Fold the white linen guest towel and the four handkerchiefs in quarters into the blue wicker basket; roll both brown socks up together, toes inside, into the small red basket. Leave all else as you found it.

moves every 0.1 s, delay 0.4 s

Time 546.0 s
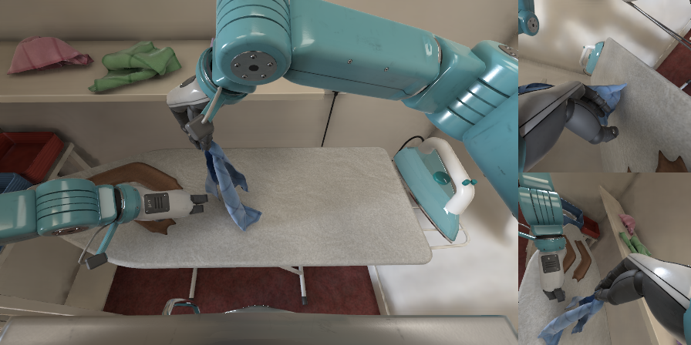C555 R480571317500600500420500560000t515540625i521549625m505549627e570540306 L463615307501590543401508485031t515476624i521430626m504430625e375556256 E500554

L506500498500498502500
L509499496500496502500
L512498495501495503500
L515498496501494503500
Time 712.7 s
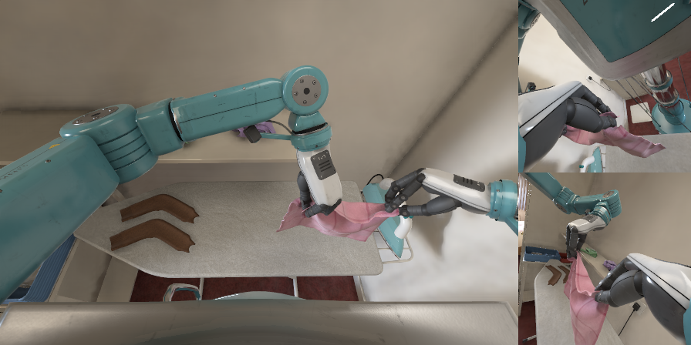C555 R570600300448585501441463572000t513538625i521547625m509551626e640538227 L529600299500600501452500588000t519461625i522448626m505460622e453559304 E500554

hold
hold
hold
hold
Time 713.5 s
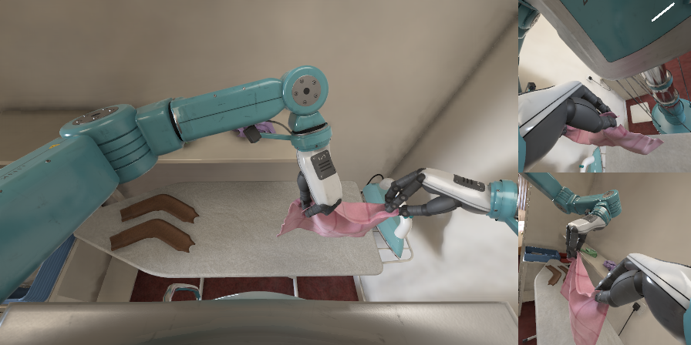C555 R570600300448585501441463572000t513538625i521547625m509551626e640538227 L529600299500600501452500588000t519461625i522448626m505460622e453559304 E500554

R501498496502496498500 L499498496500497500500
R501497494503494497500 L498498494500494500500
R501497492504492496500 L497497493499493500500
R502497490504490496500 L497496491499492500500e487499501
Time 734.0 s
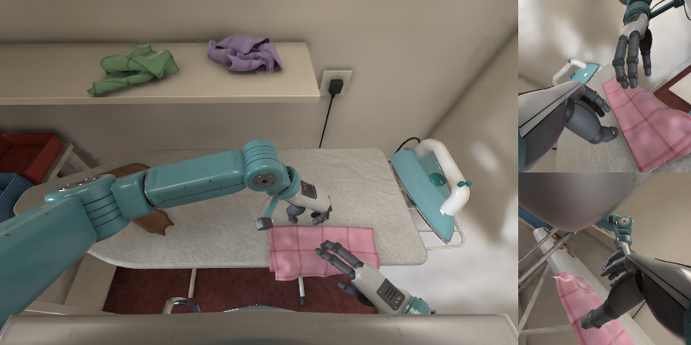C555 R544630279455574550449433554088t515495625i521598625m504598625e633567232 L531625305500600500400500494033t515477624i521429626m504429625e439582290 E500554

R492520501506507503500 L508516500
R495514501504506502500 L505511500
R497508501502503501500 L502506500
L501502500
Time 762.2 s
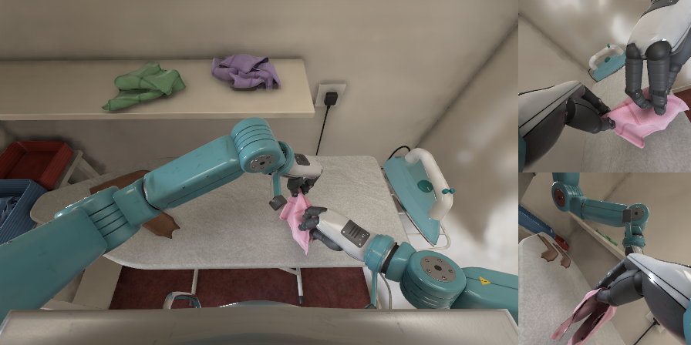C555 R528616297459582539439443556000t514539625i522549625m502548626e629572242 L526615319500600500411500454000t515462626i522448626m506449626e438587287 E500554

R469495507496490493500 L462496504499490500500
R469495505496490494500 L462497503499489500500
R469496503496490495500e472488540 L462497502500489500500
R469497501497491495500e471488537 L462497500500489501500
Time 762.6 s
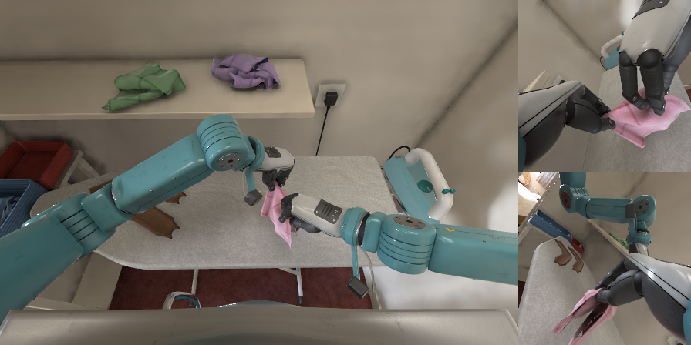C555 R519614301461588528428452550000t514539625i522549625m502548626e624571261 L514614322500600500418500443000t515463626i522448626m506449626e427587284 E500554

R469498501498492495500e469489533 L461497499500489501500
R469498501498492496500 L461498498500489500500
R471498501498492496500 L464499497500489500500
R474498500498494497500 L469499496500491500500
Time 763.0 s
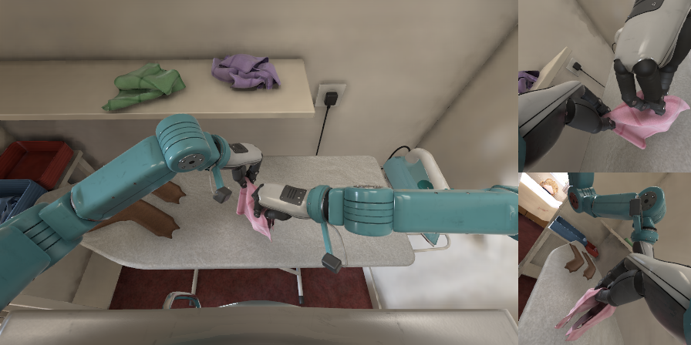C555 R503612304467593516416463539000t514539625i522549625m502548626e612568280 L495612323500600500430500429000t515463626i522449626m506449626e415587278 E500554

R481499500498496498500 L476499497500493500500
R487500500499497498500 L483500498500495501500
R494500500499498499500 L492500499
R498500499
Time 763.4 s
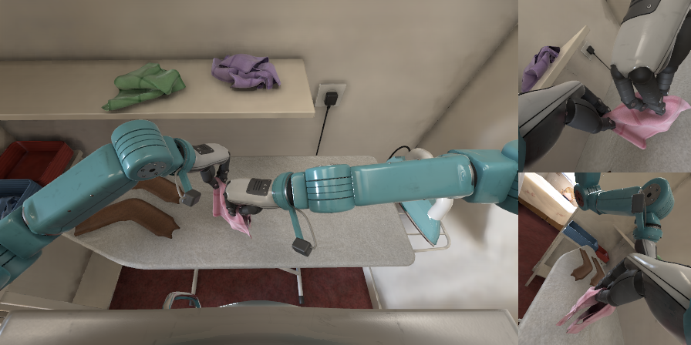C555 R490611304472595510409470529000t513539625i522549625m502549626e598562294 L479611322500600500443500418000t515463626i522449626m506449626e403585271 E500554

L500500501
hold
hold
B500502501
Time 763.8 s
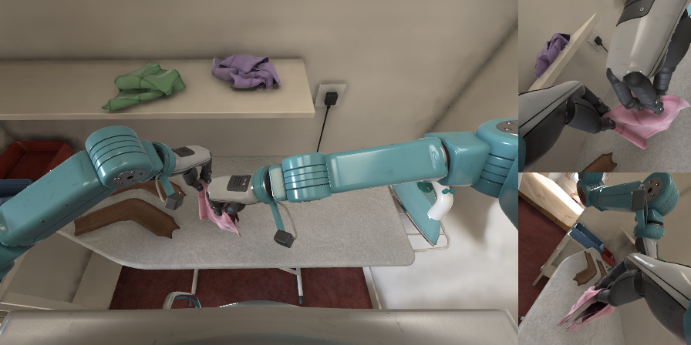C555 R484611304474596508407473524000t513539625i522549625m502549626e591559298 L471611321500600500449500414000t515463626i522449626m506449626e398584266 E500554

B499509507
B497520516
B495533526
L496500500 B494544534
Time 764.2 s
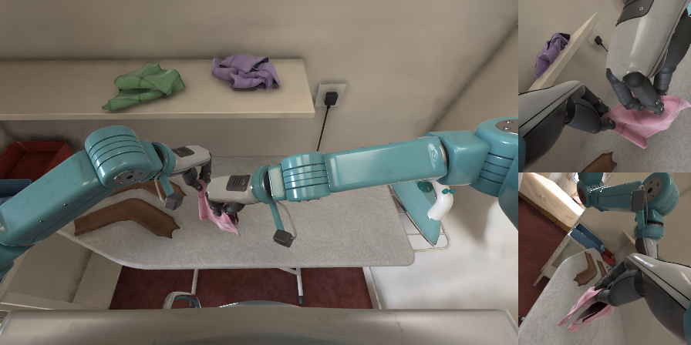C555 R484611304474596507407473524000t513539625i522549625m502549626e591559298 L471611321500600500449500414000t515463626i522449626m506449626e398584266 E500554

B493552541
B492557545
B491560547
R501500499 B490559547
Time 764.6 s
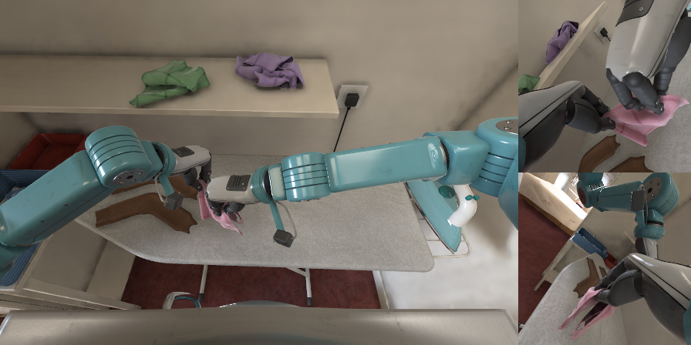C555 R484611304474596507407473524000t513539625i522549625m502549626e594559297 L471611321499600500449500414000t515463626i522449626m506449626e400584268 E500554

B491556545
B492550540
B494542533
B496532525
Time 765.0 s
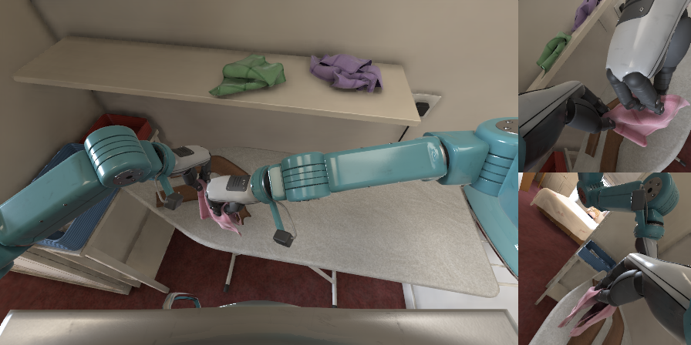C555 R484611304474596507407473524000t513539625i522549625m502549626e596559297 L471611321500600500449500414000t515463626i522449626m506449626e402584268 E500554

B498520516
B499508507
B503505506
B510512514
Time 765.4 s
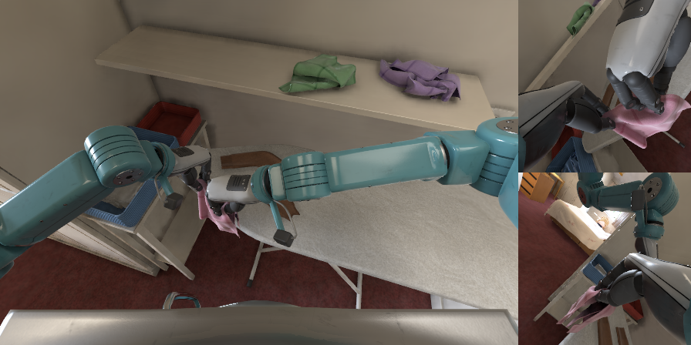C555 R484611304474596507407473524000t513539625i522549625m502549626e594559298 L471611321500600500449500414000t515463626i522449626m506449626e400584267 E500554

B518523526
B524534536
Ri496478489 B528542543
B531547549
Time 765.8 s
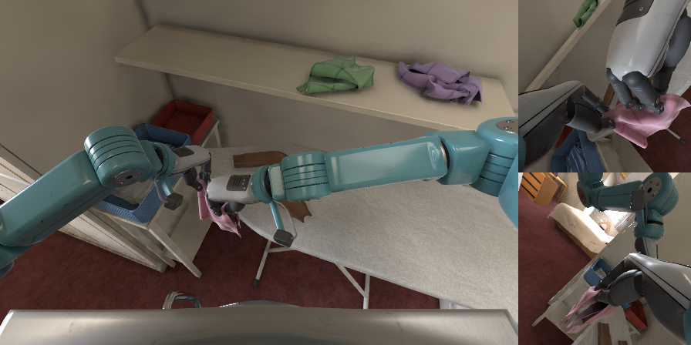C555 R484610304474596508407473524000t513539625i522549625m502549626e590559299 L471611321500600500449500414000t515463626i522449626m506449626e397584266 E500554

B534549553
B535551555
B534551554
B533548551
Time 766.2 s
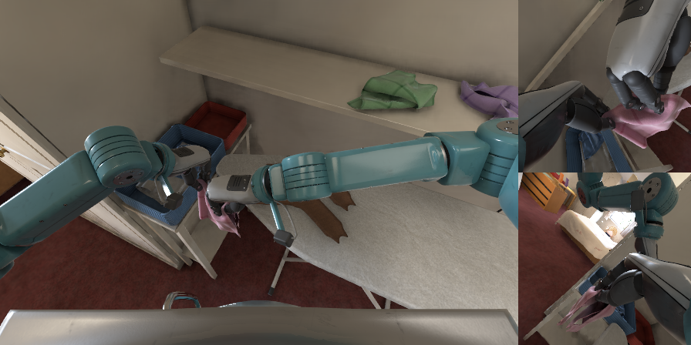C555 R484611304474596507407473524000t513539625i522548625m502549626e595560294 L471611321500600500449500414000t515463626i522449626m506449626e401584266 E500554

B530543547
B525537540
B520529532
L501499499500500500500 B514520522
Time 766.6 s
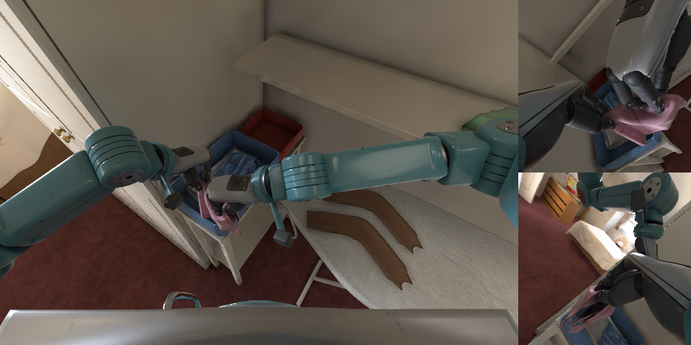C555 R484611304474596507407473525000t513539625i522548625m502549626e591559298 L471611321500600500449500414000t515463626i522449626m506449626e397584265 E500554

L502499499 B508510511
hold
hold
hold
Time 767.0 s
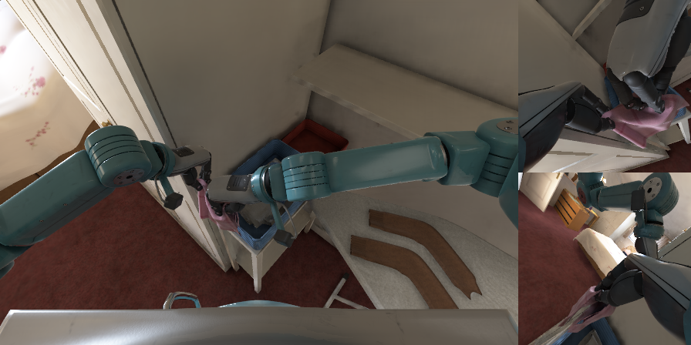C555 R484611304474596507407473525000t513539625i522548625m502549626e593559296 L471611321500600500449500414000t514463626i522449626m506448626e400584266 E500554

hold
hold
hold
hold
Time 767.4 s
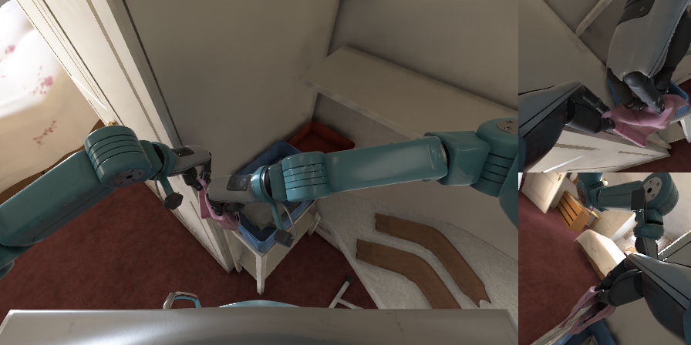C555 R484611304474596507407473525000t513539625i522548625m502549626e590559298 L471611321500600500449500414000t514463626i522449626m506448626e397584266 E500554

hold
hold
R500500500500500500500 L500500500
hold
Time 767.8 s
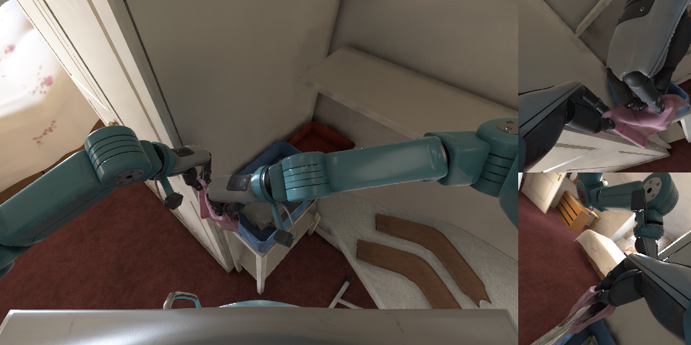C555 R484611304474596507407473525000t513539625i522548625m502549626e591560298 L471611321500600500449500414000t514463626i522449626m506448626e397584266 E500554

hold
hold
hold
hold
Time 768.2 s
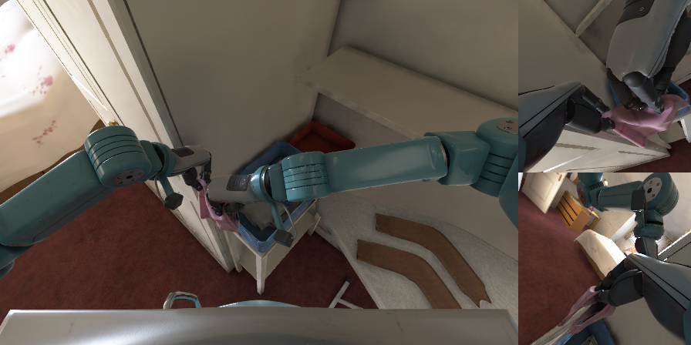C555 R484611304474596507407473524000t513539625i522548625m502549626e591559298 L471611321500600500449500414000t514463626i522449626m506448626e397584266 E500554

hold
hold
hold
R500500500e502513494
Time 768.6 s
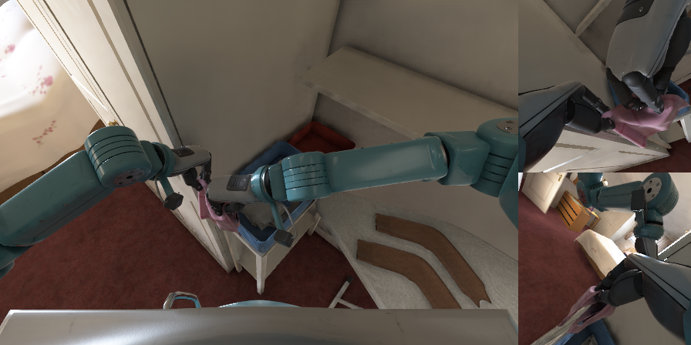C555 R484611304474596507407473524000t513539625i522548625m502549626e591559298 L471611321500600500449500414000t514463626i522449626m506448626e397584266 E500554

Re503526488
Re502531484
Re500532483
Re498532481
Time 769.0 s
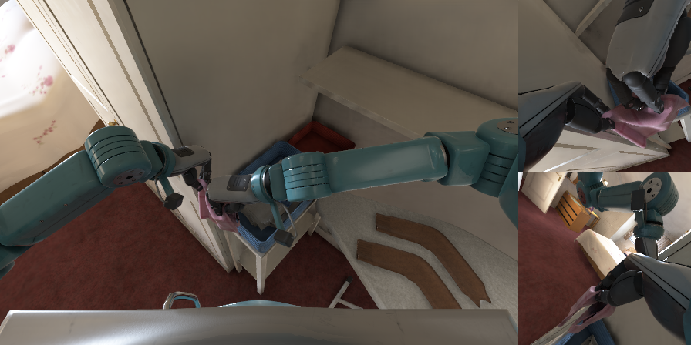C555 R484610304474596508407473524000t513539625i522548625m502549626e591560298 L471611321500600500449500414000t514463626i522449626m506448626e398584266 E500554

Re495532480
Re493531478
Re490531477
Re489528478
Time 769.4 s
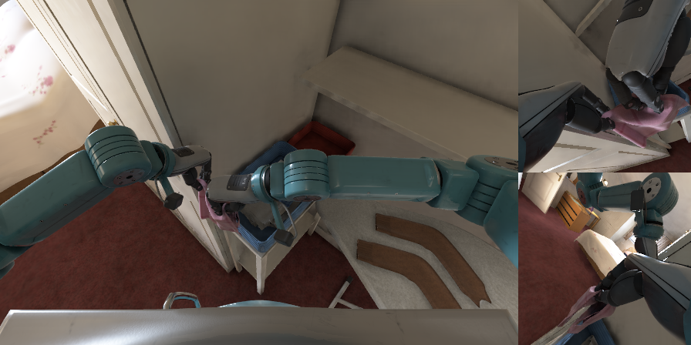C555 R484610304474596507407473524000t513539625i522548625m502549626e592572292 L471611321500600500449500414000t514463626i522449626m506448626e397584266 E500554

hold
hold
hold
hold
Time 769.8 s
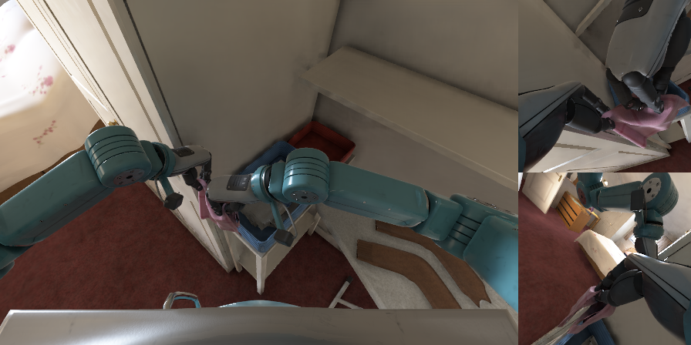C555 R484610304474596507407473524000t513539625i522548625m502549626e589585283 L471611321500600500449500414000t514463626i522449626m506448626e397584266 E500554

hold
R498501497 L497501497
R495503494500501500500 L494503495
R494504492 L493503494500499500500
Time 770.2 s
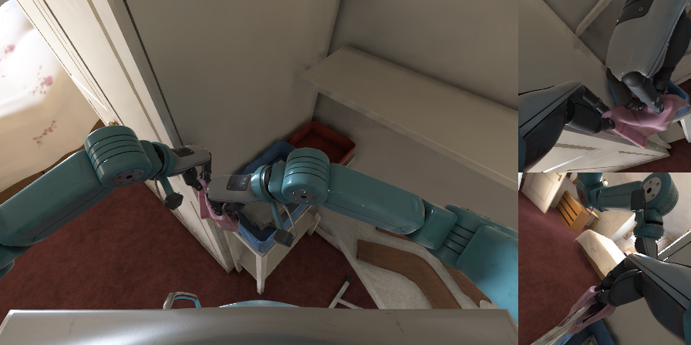C555 R484610304474596507407473524000t513539625i522548625m502549626e587589280 L471610321500600500449500414000t514463626i522449626m506448626e397584266 E500554

R494503492500502500500 L493503493
R494503493 L493503494
R494504493 L493503494
R495504493500501500500 L493503494500499500500
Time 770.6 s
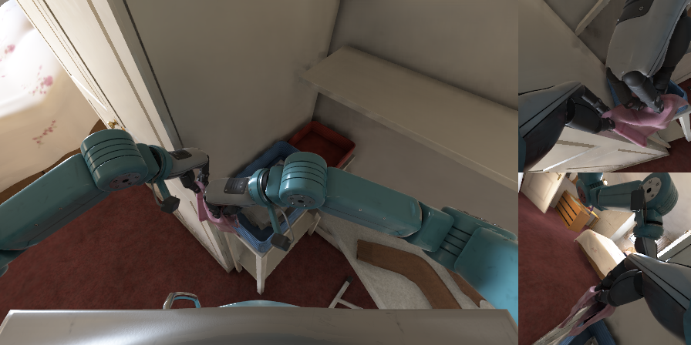C555 R482611303474596508407473525000t513539625i522548625m502549626e586590279 L469611319500600500449500414000t514463626i522449626m506448626e396584265 E500554

R495503493499502500500 L493503495
R497502495 L496501497
R499501498500500500500 L498500499
R501501500
